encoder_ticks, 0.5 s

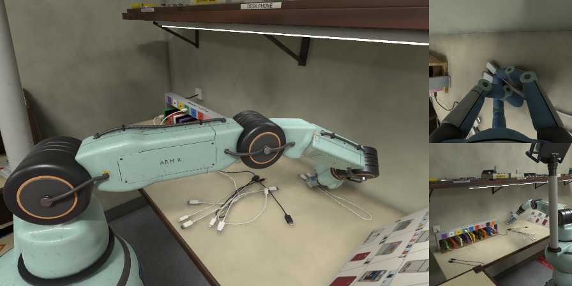R joints 20 74 35 51 69 74, 715 -86 10, 31 63 -71, -32 -64 -70, 12, tips 0 29 102, 6 -3 142, -6 -3 141. Torso joints 287. Base. Camera -15 -441 536, 54 70 -46, 80 -60 1
2276,2890,2450,2631,2828,2895,12,0,29,102,6,-3,142,-6,-3,141,287,0,0,2048

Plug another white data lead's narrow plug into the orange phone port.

2255,2619,2891,2687,2622,2862,15,0,29,102,-7,-5,135,8,-5,133,287,0,0,2048
